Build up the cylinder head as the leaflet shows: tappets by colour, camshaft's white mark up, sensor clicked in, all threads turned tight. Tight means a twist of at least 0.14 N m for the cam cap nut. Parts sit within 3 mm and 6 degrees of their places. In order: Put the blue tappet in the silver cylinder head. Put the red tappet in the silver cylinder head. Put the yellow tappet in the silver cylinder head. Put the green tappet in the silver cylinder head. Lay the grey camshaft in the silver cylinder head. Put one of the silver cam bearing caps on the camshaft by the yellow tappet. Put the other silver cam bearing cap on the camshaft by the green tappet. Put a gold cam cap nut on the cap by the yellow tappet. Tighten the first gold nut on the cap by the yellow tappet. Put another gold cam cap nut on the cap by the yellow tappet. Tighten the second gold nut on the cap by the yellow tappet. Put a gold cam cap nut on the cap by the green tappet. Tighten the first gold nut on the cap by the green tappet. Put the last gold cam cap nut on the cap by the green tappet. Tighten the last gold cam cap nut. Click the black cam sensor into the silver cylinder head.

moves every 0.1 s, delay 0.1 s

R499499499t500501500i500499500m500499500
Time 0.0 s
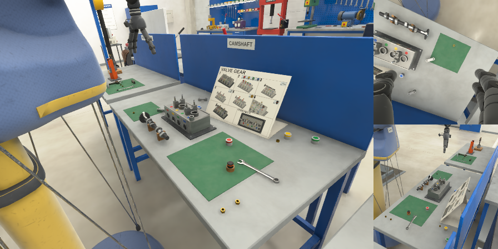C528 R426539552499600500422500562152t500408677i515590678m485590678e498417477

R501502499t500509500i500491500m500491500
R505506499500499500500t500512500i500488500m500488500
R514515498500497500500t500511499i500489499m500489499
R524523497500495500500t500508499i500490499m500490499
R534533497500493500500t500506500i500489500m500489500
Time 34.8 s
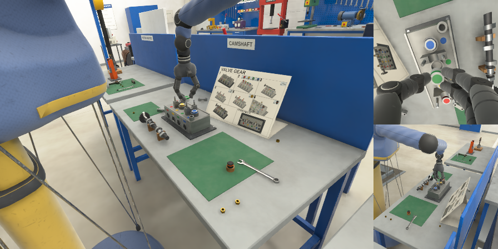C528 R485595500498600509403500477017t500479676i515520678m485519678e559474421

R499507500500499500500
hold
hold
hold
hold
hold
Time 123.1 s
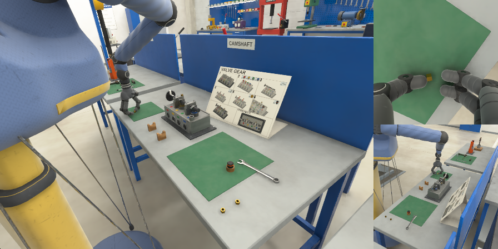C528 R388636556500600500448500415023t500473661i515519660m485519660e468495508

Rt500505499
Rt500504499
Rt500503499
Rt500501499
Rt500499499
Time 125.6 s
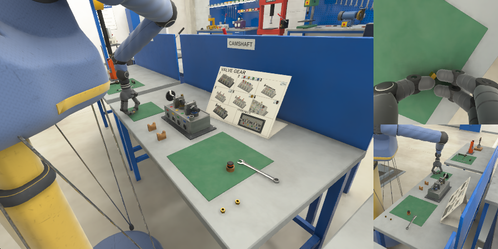C528 R387636556500600500446500416000t500487658i515510660m485508659e468495508

Ri500496499
hold
Ri500497499
Rt500501500i500499500
Rt500499500i500501500m500501500
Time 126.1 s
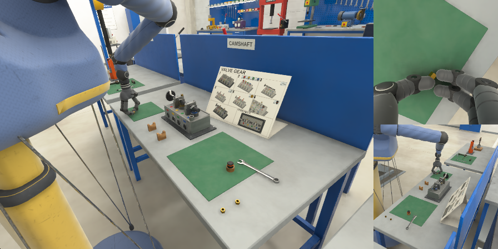C528 R387636556500600500446500416000t500487659i515510661m485508659e468495508

Rt500498500i500502500m500502500
Rt500497499i500504499m500504500
Rt500496499i500505499m500505500
Rt500492500i500510500m500511501
Ri500508500
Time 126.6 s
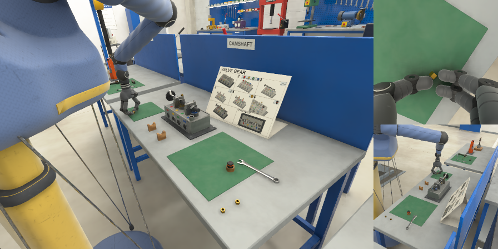C528 R387636556500600500446500416008t500482658i515515660m485512659e468495508

Ri500505500m500507500
hold
Rm500502500
hold
R499498499
R499493499
R500486499
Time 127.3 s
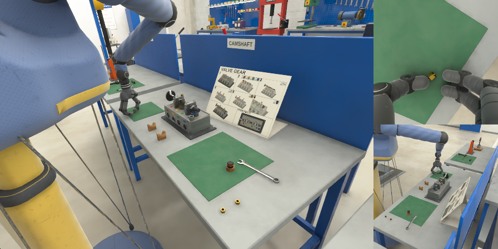C528 R387636556500600500446500416022t500477659i515521660m485521660e468495508

R500477500
R499471499
R499472499e504482502
R499479499e501486502
R499489499
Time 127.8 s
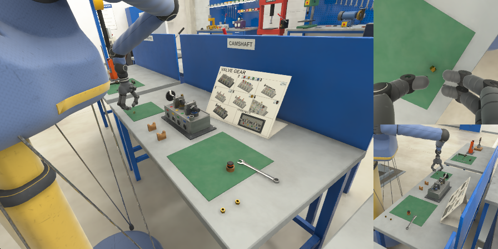C528 R388625556500600500446500416022t500477659i515521660m485521660e471488508

hold
hold
hold
R504502500t500502500i500498500m500498500
R509504501t500504499i500497499m500498499
R514499500t500502500i500498500m500498500
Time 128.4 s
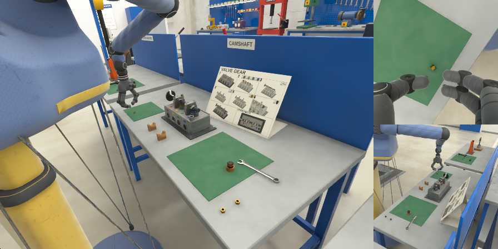C528 R388623556500600500446500416021t500477659i515521660m485521660e471486508

R514492498t500504498i500497499m500497499
R506488497t500500501i500500501m500500501
R495489497t500499501
R486497499
R485507501t500499500i500501500
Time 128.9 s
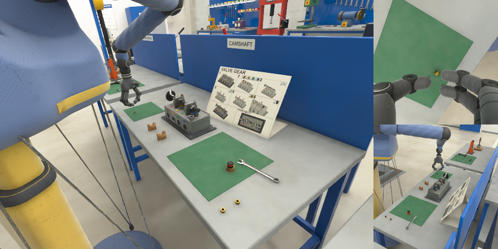C528 R392620555500600500446500416016t500480659i515519660m485519660e475484507

R492512502
R500511502
R502506501
hold
hold
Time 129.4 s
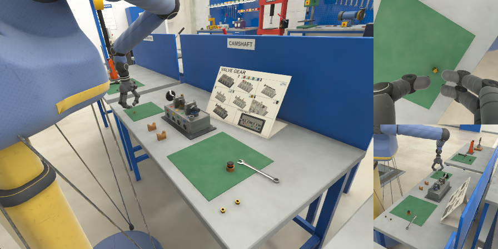C528 R389625556500600500446500416018t500479659i515520660m485519660e472487508

hold
hold
hold
R499505500500499500500
R499513499500498500500
R498520499
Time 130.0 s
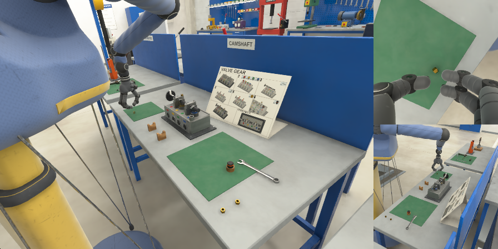C528 R389626557500600500446500416018t500479659i515520660m485519660e471488508

R498524499500499500500t500505500i500495500m500496500e490515501
R499520500m500495500
R500512499t500505500i500495500m500495500
R500505499t500504500i500495500m500495500
Ri500495500m500495500
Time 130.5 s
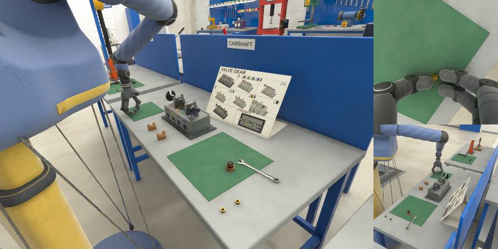C528 R389636556500600499448499415009t500484659i515515660m485515660e468494508

Rt500503500i500495500m500495500
Rt500504500i500494500m500495500
Rt500500499i500499499m500499499
Rt500502497i500497497m500500498
hold
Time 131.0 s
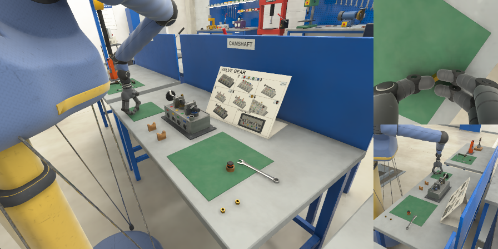C528 R389636556500600500448499415001t500486660i515511662m485509660e468494508

Rt500504498i500496498m500498499
Rt500502499i500498499m500499500
Rt500500501i500500501m500500501
Rt500498500i500501500m500503501
Rt500496500i500503500m500504500
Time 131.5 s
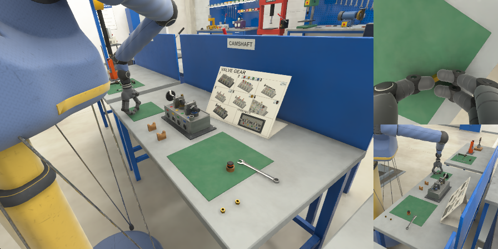C528 R389636556500600500448499415001t500486658i515512661m485508659e468494508

Rt500495500i500504500m500505500
Rt500492500i500509500m500510500
Rt500494500m500509501
Rm500507501
Rt500499500
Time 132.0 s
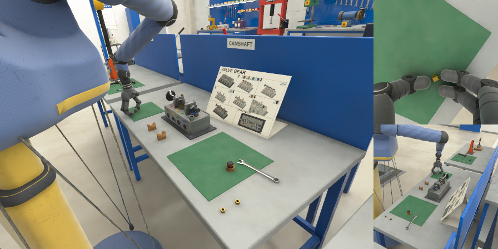C528 R389636556500600500448499415020t500477659i515520661m485519660e468494508

hold
Ri500500499
hold
R499495499
R499489499
R499481500
R499473499
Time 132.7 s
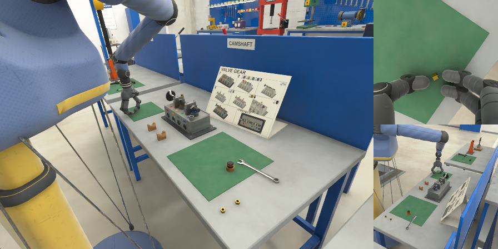C528 R389635556500600500448500415022t500477659i515521660m485521660e469493508

R500471499
R500476500
R499485499
R499493500
hold
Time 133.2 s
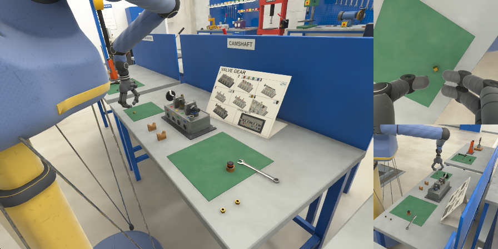C528 R389623556500600500448500415022t500477659i515521660m485521660e472485508

hold
R499499499
R498502498t500502500i500499500m500499500
R497507497t500506497i500496498m500496498
R493508495t500502499i500498499m500498499
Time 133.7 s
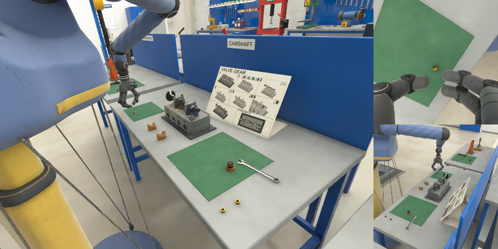C528 R389624556500600500448499415020t500478658i515521660m485521660e472486508

R487504493t500505497i500495498m500495498
R487497493t500500501i500500501m500500501
R492490495t500498502i500501502m500501502
R501488500
R510493506
